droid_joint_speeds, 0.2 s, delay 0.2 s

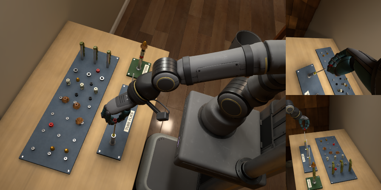R joints 27 -16 48 127 27 29 -21, 399 181 183, -1 0 -100, 90 43 -1, 5, tips 13 31 104, 20 49 105, 5 50 105. Torso joints 508. Base. Camera 345 479 802, 0 -55 -84, -95 -25 16

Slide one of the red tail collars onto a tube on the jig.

[0.00, 0.05, 0.04, 0.05, -0.01, -0.10, 0.01, 1.00, 0.000, 0.000, 0.000, 0.000, 0.000, 0.000, 0.000, 0.000, 0.000, 0.000, 0.000, 0.000, 0.00]
